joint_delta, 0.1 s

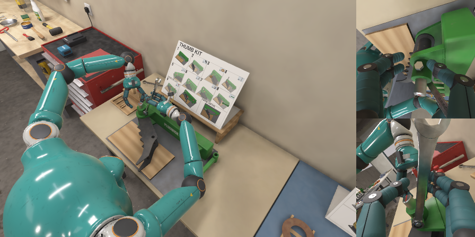R joints 70 17 -41 73 122 -39 53, 515 212 208, 0 100 0, 88 0 -48, 22, tips 0 -19 145, 12 20 146, -12 19 145. L joints 91 74 -78 78 -51 92 4, 470 284 135, -28 -42 -87, 92 -36 -13, 39, tips 0 29 145, 12 -28 147, -12 -28 147. Torso joints 473. Base. Camera 60 -404 900, 48 44 -75, 68 -73 0

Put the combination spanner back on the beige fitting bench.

R500500500500500500500504t500498500i500501501m500502501 Lt500500500i500500500m500500500 B500500500
